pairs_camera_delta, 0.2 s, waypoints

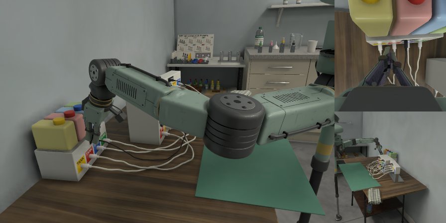R -241 84 733, -32 77 55, 25 -49 83, 0. Base. Camera 1229, -4 -93 -37

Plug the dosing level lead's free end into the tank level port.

position x=-8 y=+14 z=-34 rotation rx=+6.4 ry=+0.4 rz=+6.3 | base forward=+0 left=+0 turn_left=+0.0
